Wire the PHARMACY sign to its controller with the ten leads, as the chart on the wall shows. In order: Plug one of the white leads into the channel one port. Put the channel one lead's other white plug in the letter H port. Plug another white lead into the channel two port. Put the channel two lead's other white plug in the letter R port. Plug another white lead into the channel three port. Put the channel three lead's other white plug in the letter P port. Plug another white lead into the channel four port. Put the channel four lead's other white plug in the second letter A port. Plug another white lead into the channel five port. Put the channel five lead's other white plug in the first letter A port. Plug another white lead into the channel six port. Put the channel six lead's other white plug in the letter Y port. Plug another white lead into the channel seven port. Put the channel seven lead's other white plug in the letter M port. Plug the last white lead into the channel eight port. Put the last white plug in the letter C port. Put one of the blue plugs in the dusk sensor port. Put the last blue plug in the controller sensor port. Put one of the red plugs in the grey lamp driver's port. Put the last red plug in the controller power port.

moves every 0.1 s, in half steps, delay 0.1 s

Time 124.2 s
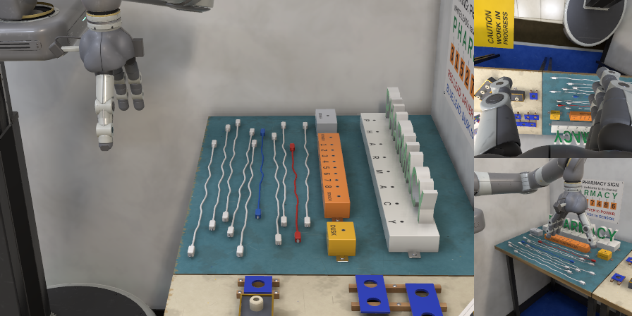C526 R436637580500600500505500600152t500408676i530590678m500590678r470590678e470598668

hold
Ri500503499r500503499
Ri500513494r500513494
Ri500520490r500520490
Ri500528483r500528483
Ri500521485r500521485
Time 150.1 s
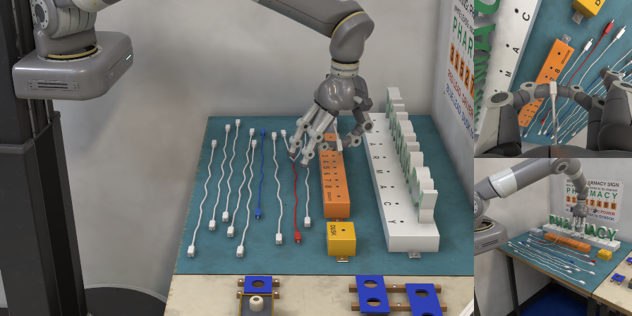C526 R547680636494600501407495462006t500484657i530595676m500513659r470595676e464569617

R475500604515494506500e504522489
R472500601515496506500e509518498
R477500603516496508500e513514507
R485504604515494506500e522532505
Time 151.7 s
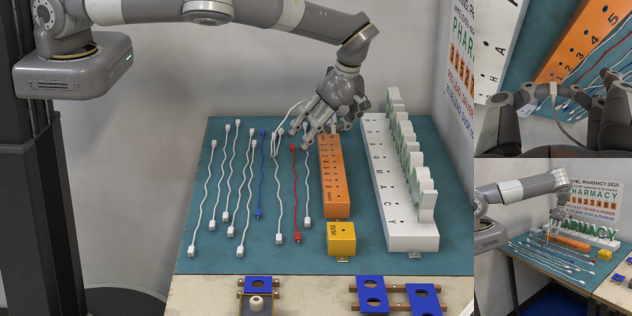C526 R551695688484597520411495454006t500484657i530595676m500513659r470595676e481594629

hold
hold
hold
hold
R500508500512500506500
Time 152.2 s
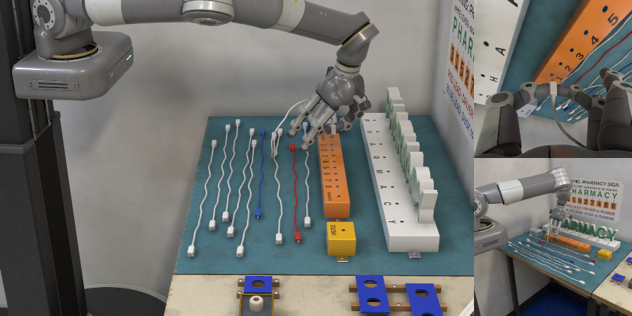C526 R551695688484597520411495454006t500484657i530595676m500513659r470595676e481594629

R500516503521500511500e498556484
R501518502521500511500e496572482
R500518500517500509500e497570487
R500518500511500504500
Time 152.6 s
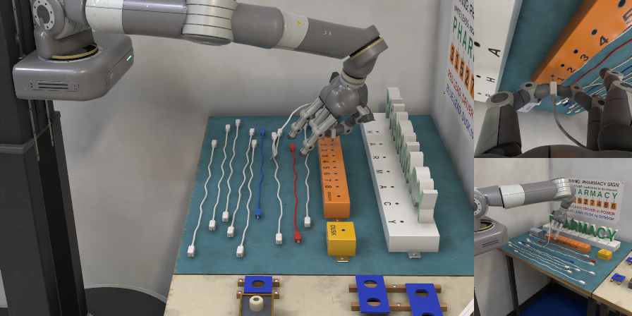C526 R551698689478592533412495454006t500484657i530595676m500513659r470595676e481603626

R500518500504500502500e499532498
hold
R500506500
hold
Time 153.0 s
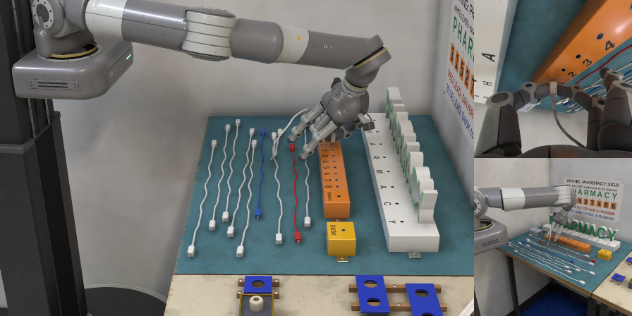C526 R551701689476590536412495453007t500484657i530595676m500513659r470595676e480611625

hold
R500512500
R500520500
R500524500
R500526500
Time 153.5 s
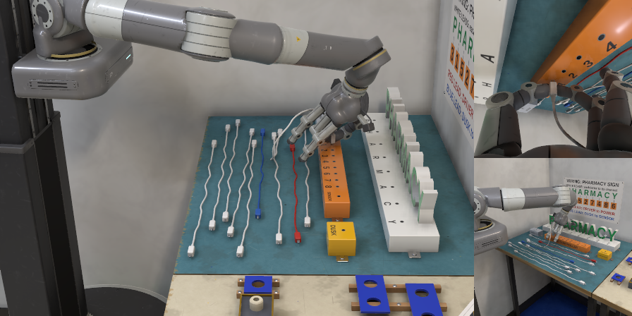C526 R551702689476590536412495454007t500484657i530595676m500514659r470595676e480612626

R500522500
R499516498
R499508498
R499498498
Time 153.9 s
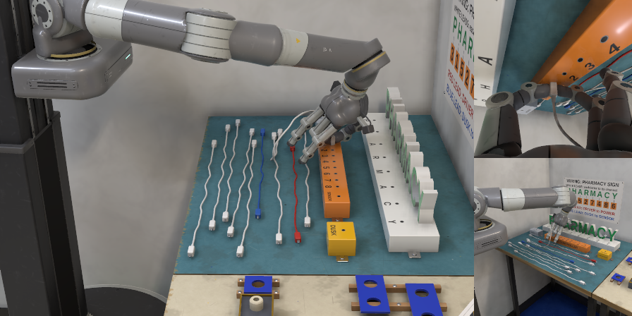C526 R551703689477590536412496454007t500484656i530595676m500514659r470595676e481613626

hold
R500498500
hold
hold
Rt500514492i500503499m500477486r500502499
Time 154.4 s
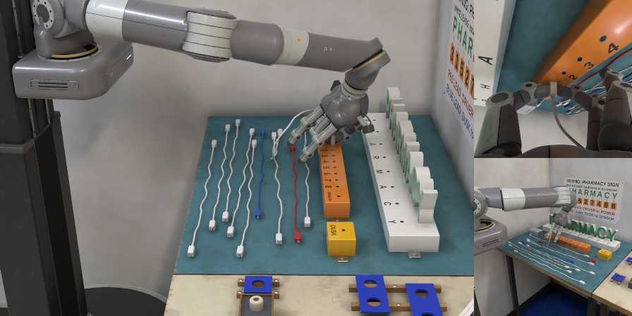C526 R550703689476590536412495453007t500484657i530595676m500514659r470595676e481612626

Rt500506496i500514493m500488493r500514493
Rt500496500i500524486m500502499r500523486
Rt500493501i500521486m500507501r500521486
Rt500493501i500516487m500508501r500516489
Ri500508493m500507501r500510492
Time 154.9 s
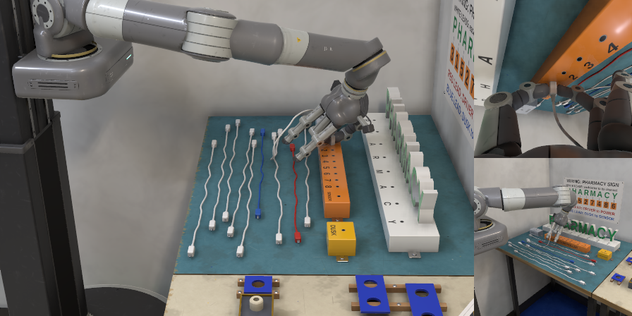C526 R550702689476590536412495453012t500481657i530617664m500516659r470615665e481612626

Rt500498500m500502500
hold
Ri500504496m500499500
hold
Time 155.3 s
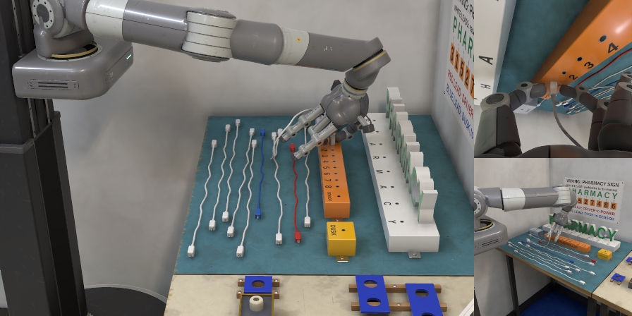C526 R551702689476590536412495453022t500476657i530622659m500521660r470624657e481612626

hold
R500470500i500504496
R502440499500500497500
R505420493506506485500
R511414489515514473500e445464424
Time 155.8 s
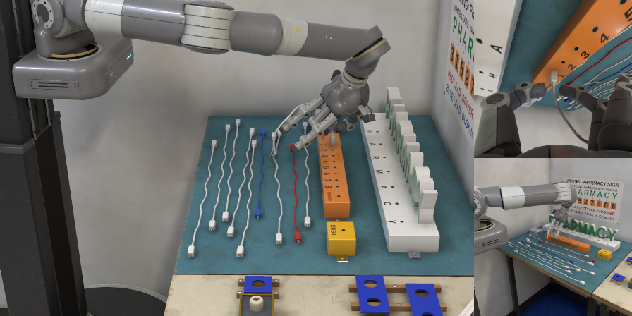C526 R551694689479591537411498454022t500476658i530622660m500521660r470624657e480607624

R516410485520520464500e424478407
R518412484523524459500e413486406
R520412484525524455500
R517416489522524457500
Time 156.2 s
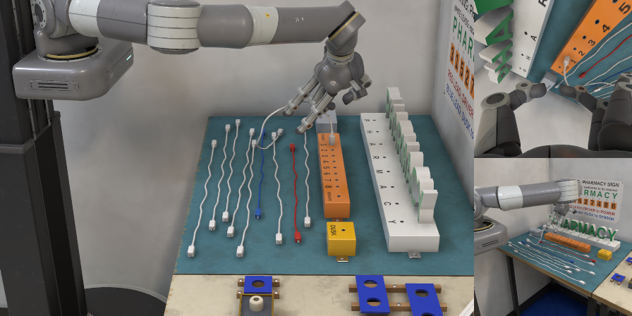C526 R555674686511586550409529470022t500477658i530622660m500521660r470624657e465601606

R497434512510530474500
R473460539498534494500
R454492562486530514500e515382542
R444516567478526530500e545386577
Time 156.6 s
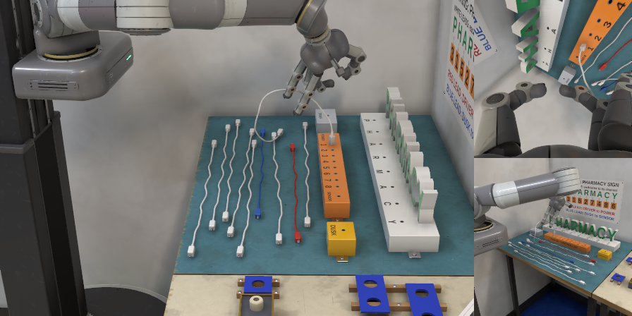C526 R553662691534581547410543492021t500477658i530622660m500521660r470624657e452589598

R442526571474526538500e561398603
R440528573473526539500e565416617
R437532575473526539500e567440623
R436542574473524539500e565468622
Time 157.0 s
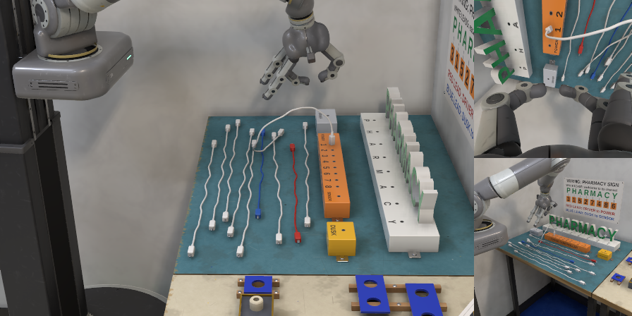C526 R540669706517595525401516506021t500477658i530622660m500521660r470624657e464567618

R442554569476520534500e562496611
R447566565481516528500e557516595
R452574558485514522500e552532582
R456580550488512517500
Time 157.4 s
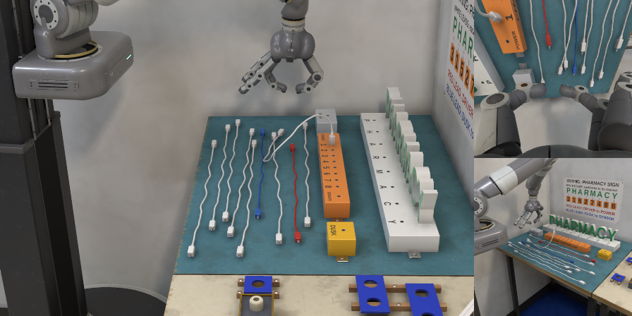C526 R526682721496600508402494520021t500477658i530622660m500521660r470624657e477564642

R467582536491506512500
R481580520495502507500
R492570509500502503500
R497556502e515538506
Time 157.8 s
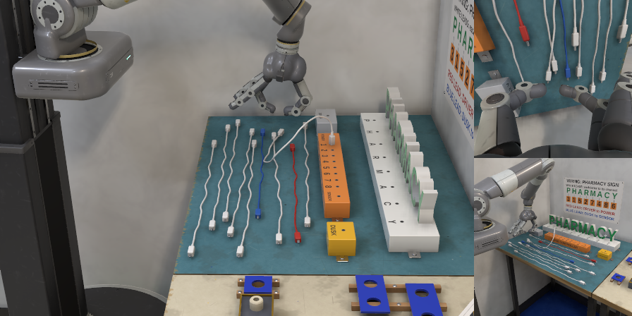C526 R520700727488599503404488525021t500477658i530622660m500521660r470624657e486574655

R500534500e509526498
hold
R500500500
hold
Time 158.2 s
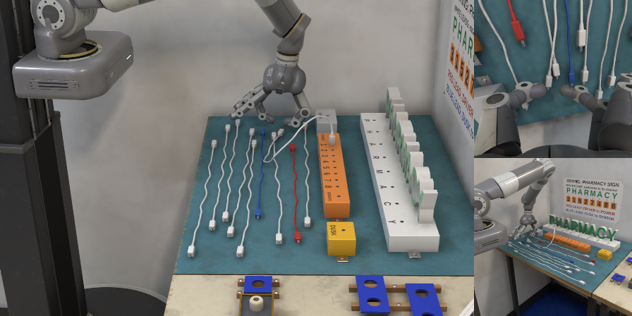C526 R520706728488599503404487526021t500477657i530622660m500521660r470624657e488580656

Rt500502500i500503497m500498500
R502506499499508498500t500502499i500502498m500496498r500499501
R502514499498518497500t500501500i500503497m500498500r500501500
R503516500499522496500t500503499i500503498m500496498r500499501
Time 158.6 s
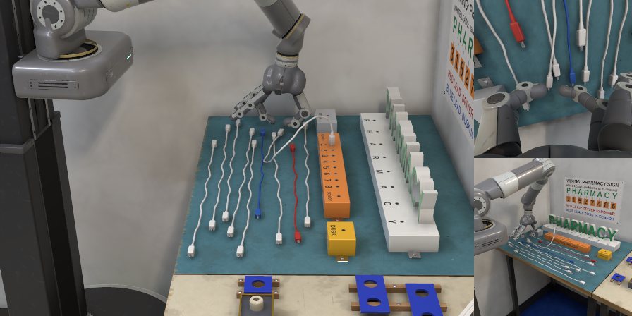C526 R520707728489599503405489530018t500478657i530621660m500519659r470624657e488580656

R503516500499520496500t500501501i500504496m500501501r500500499
R502512499498512497500t500502499i500503498m500497499r500499501
R502512499499506498500t500500501i500502498m500502501r500503497
R500514500r500505496
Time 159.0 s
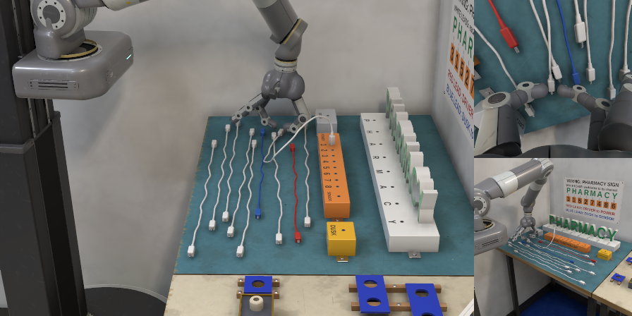C526 R521710728492600503410491542015t500479657i530625657m500517659r470621660e488579659

R499520498m500502501
R500516500i500503497r500502498
hold
hold
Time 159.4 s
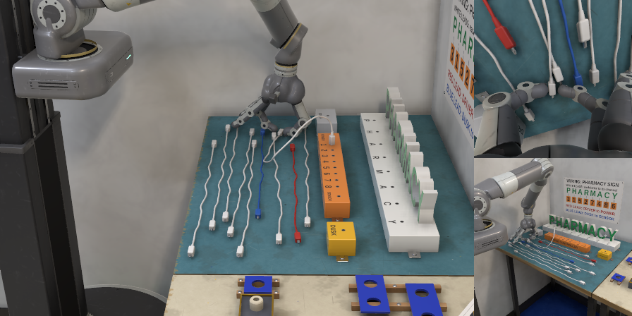C526 R521713728492600504410491542017t500479658i530621660m500519659r470625657e489581659

Rm500500501
Rt500503500i500503497m500498501
Rt500505500m500496501
Rm500495500
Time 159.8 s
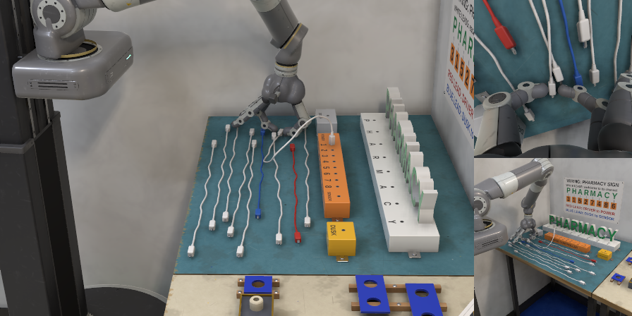C526 R521713728492600504410491542016t500479658i530622660m500519660r470624657e489581659

Rt500504500m500495500
Rt500499499m500499499
Rt500501498i500501499m500497498r500496504
Rt500502498i500496503m500495497r500493506
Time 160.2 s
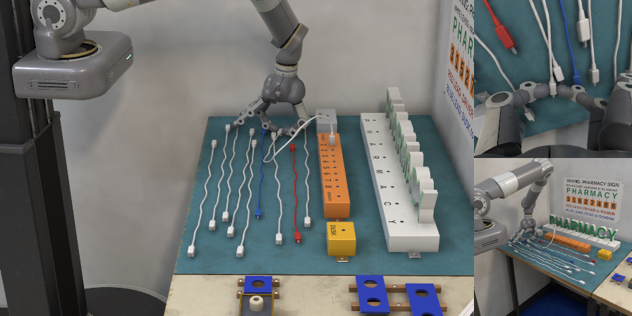C526 R521713728491600504410491542011t500482658i530621660m500516660r470624657e489581659

R499492498i500493506m500496498r500493506
R499476498t500503499i500493505m500496499r500492506
R506452498i500495504r500492506e489474486
R514434492i500496503m500496499r500492506
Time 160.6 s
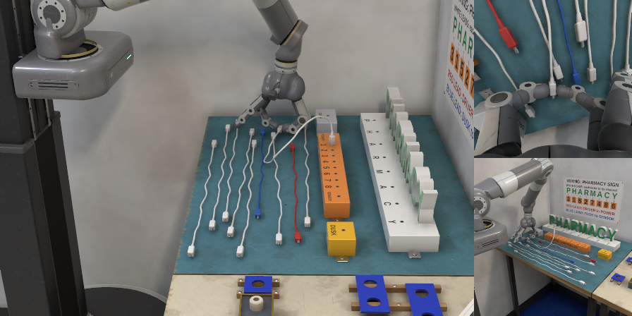C526 R521711728492600504410491542010t500482657i530613667m500515659r470617664e488579659

R524424486i500494504m500495498r500492505
R529420485500500500500i500497502r500492505
R547434476
R567456465499502498500t500503498i500499500r500494504
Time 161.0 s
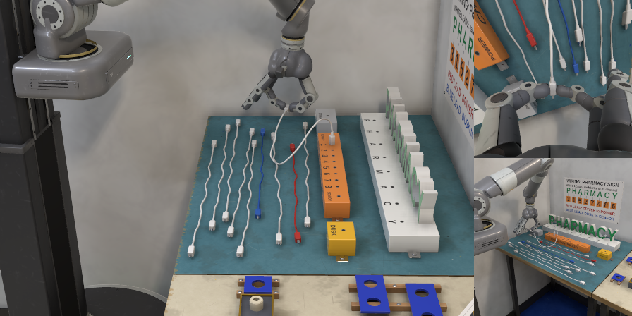C526 R527692724493600504410492542009t500483657i530607671m500515659r470606671e484570655

R581476457e504518486
R587486455499502498500i500498501r500497501e510530490
R585498456498502497500t500503499i500495503r500500499e513536497
R579508458498502497500i500494503r500500499
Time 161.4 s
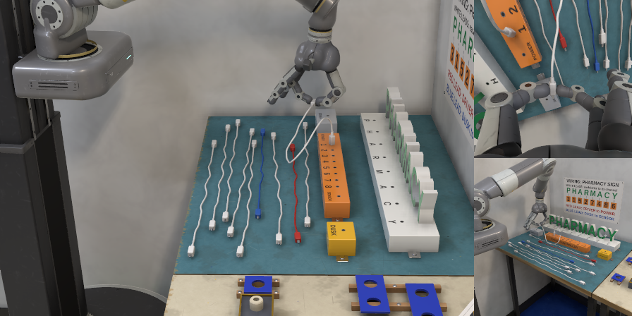C526 R545687715494600503410493544009t500483657i530605671m500515659r470600674e485573652

R559528469i500496502r500496501
R539550479i500497501r500494503
R526556487i500497501
R517550492
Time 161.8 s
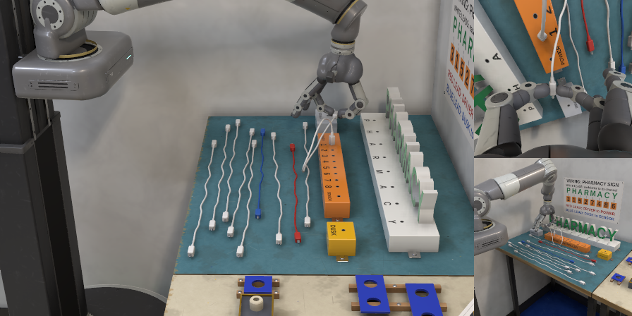C526 R556693709494600502411493544009t500483657i530600674m500515659r470597675e488583653

R509530495i500496502
hold
hold
hold
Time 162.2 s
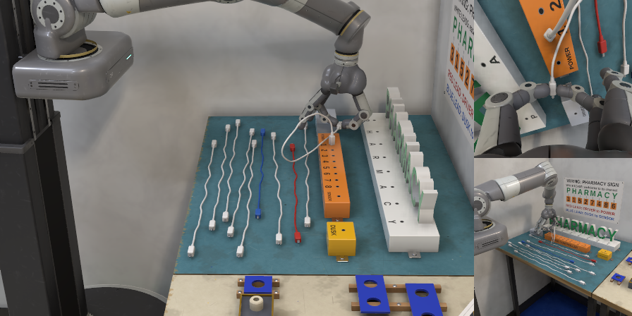C526 R559700707495600502411494544009t500483658i530595676m500515659r470595676e490588654

hold
hold
hold
hold
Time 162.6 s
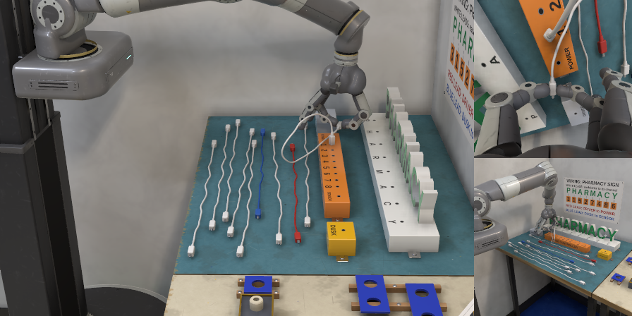C526 R559700707495600502411494544009t500483658i530595677m500515659r470595676e490588654

hold
R500512500
R500524500
R501524502502500499500
R502518503505500496500
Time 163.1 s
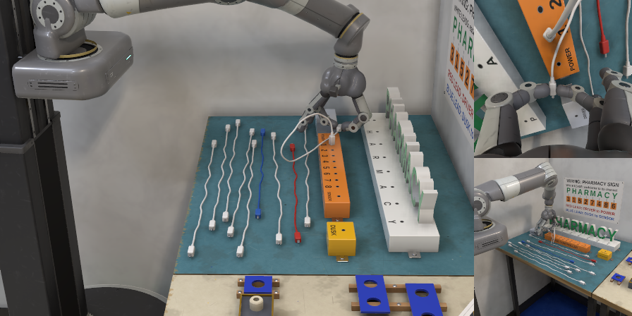C526 R559702707495600502411494544009t500483658i530595677m500515659r470595676e490590655

R500518500512500493500
R499518496520500490500
R497516492524500489500
R497512492526500487500
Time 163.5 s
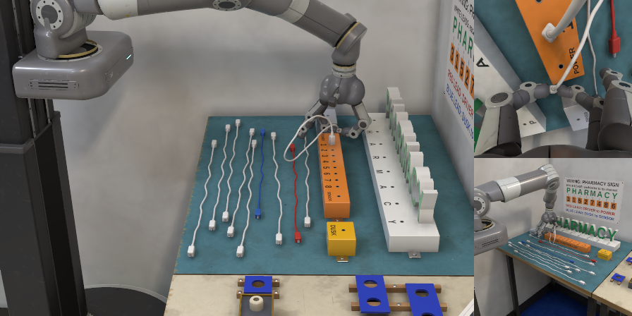C526 R559707708500599511410495544009t500483657i530595677m500515659r470595676e489592649

R498504494526500487500
R498500497523500490500
R498498497512500493500
R499500498505500496500
